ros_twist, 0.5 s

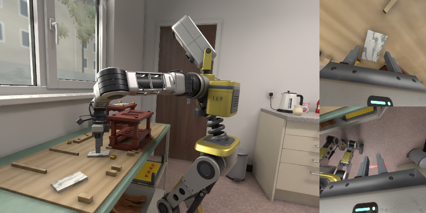R 300 -341 241, 0 1 -100, 42 -91 -1, 22. L 367 414 51, 0 0 -100, 79 -61 0, 70. Base. Camera -289 789 357, 62 -78 -13, -78 -62 5

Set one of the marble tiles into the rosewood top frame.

right_twist: {linear: {x: 0.000, y: 0.000, z: 0.000}, angular: {x: 0.00, y: 0.00, z: 0.00}}
right_gripper: {position: 0.022}
left_twist: {linear: {x: 0.002, y: -0.001, z: -0.034}, angular: {x: 0.00, y: 0.00, z: -0.12}}
left_gripper: {position: 0.070}
cmd_vel: {linear: {x: 0.000, y: 0.000}, angular: {z: 0.000}}
